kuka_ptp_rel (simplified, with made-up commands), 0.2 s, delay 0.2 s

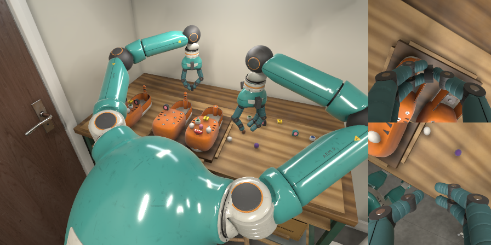R joints 130 63 -64 116 120 -102 130, 379 -101 190, 0 0 -100, 74 -68 0, 16, tips 0 -17 145, 12 16 146, -12 16 147. L joints 125 69 -78 83 -74 101 -11, 562 246 150, 0 1 -100, 60 -80 0, 5, tips 0 11 145, 12 -11 147, -12 -11 147. Torso joints 395. Base. Camera -213 -284 678, 62 47 -62, 58 -81 -3

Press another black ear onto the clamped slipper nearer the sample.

L: PTP_REL {A1 -0.86, A2 1.69, A3 2.45, A4 5.12, A5 0.87, A6 0.77, A7 -12.05}
L: GRIP(0.0)
